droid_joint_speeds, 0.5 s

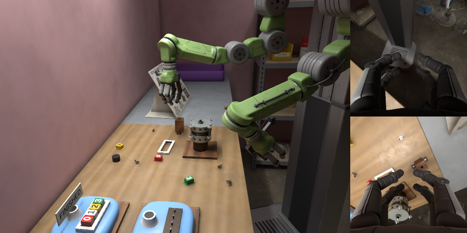R joints 5 -7 72 41 130 134 -92, 529 -238 175, 0 0 -100, -80 -60 0, 19, tips 19 -17 146, 18 18 146, -18 18 147, -18 -18 147. L joints 6 -35 89 20 119 156 31, 261 192 73, -65 -16 -74, -23 97 0, 32, tips 18 24 147, 18 -24 147, -18 -24 147, -18 24 147. Torso joints 799. Base. Camera 768 906 563, -20 -91 -37, -97 23 -4

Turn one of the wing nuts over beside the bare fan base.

[0.00, 0.00, 0.00, 0.00, 0.00, 0.00, 0.00, 0.85, 0.000, 0.000, 0.000, 0.000, 0.000, 0.000, 0.000, 0.000, 0.000, 0.000, 0.000, 0.000, -0.27, 0.05, -0.04, 0.09, -0.05, -0.25, -0.17, 0.75, 0.000, 0.000, 0.000, 0.000, 0.000, 0.000, 0.000, 0.000, 0.000, 0.000, 0.000, 0.000, 0.000, 0.000, 0.000, 0.000]
